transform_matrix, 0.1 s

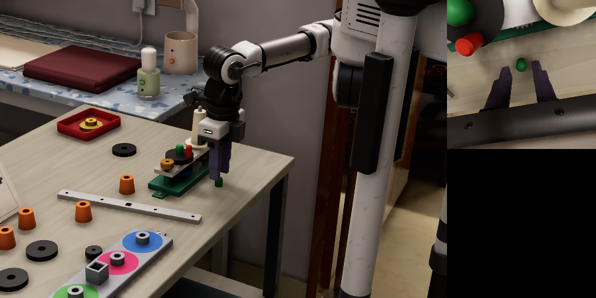R 530 44 35, 1 1 -100, 29 -96 0, 29. Base. Camera -397 1015 716, 62 -66 -43, -71 -70 4
matrix: 0.957 0.290 0.007 0.530 0.290 -0.957 0.005 0.044 0.008 -0.003 -1.000 0.035; gripper: 0.029
base: 0.000 0.000 0.000

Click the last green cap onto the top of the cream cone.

matrix: 0.957 0.290 0.008 0.530 0.290 -0.957 0.005 0.045 0.009 -0.003 -1.000 0.021
